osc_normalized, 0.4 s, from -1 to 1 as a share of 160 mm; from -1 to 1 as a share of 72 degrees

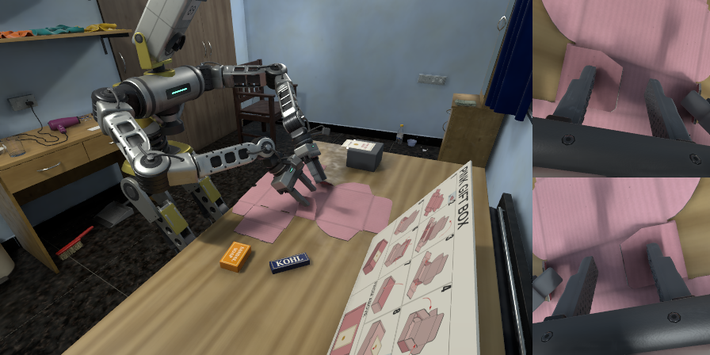R 603 -52 52, 58 26 -78, -2 -94 -33, 50. L 605 63 52, 57 -28 -78, -1 -94 33, 50. Base. Camera 835 -734 528, -42 76 -49, 89 45 -6

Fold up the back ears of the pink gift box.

[0.000, 0.046, -0.115, 0.058, -0.006, 0.000, 0.09, 0.001, -0.050, -0.114, -0.060, 0.001, -0.005, 0.09, 0.000, 0.000, 0.000]
